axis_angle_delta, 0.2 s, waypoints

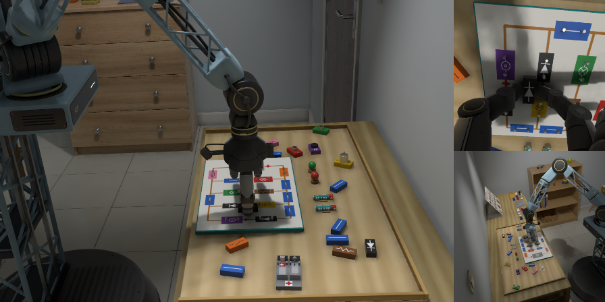R 613 -295 48, 0 0 -100, 3 100 0, 17, tips 0 -22 176, 30 123 158, 0 18 178, -30 124 158. Base. Camera 578 -1378 708, -1 90 -43, 100 -2 -6

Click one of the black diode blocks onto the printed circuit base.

position: -0.1 0.1 -0.1; gripper: 0.1; thumb: 0.0 1.1 -0.4; index: 0.0 -0.8 0.6; middle: 0.0 -1.6 -0.6; ring: 0.0 -0.8 0.6
base: 0.0 0.0 0.0
